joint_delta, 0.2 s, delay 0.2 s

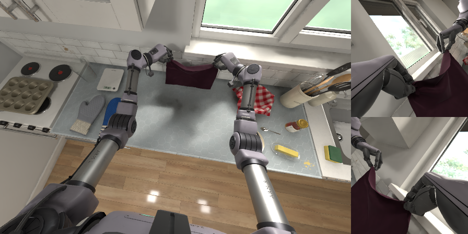R joints 50 4 57 67 -53 -61, 780 -126 277, 50 50 -71, 51 50 70, 0, tips 14 37 124, 21 49 125, 5 48 126, -11 47 122, -28 48 110. L joints 50 4 58 68 -53 -61, 780 130 276, 50 -49 -71, -51 50 -70, 0, tips 14 -37 124, 21 -50 125, 5 -48 126, -11 -47 122, -28 -48 110. Torso joints 702. Base. Camera 215 9 797, 36 6 -93, 16 -99 0

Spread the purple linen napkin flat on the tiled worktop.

R481499531487495517501t504522491i499488495m500493496r500500500l500500500 L482499530488495517500t503479491i499514494m500507496r500500500l500500500
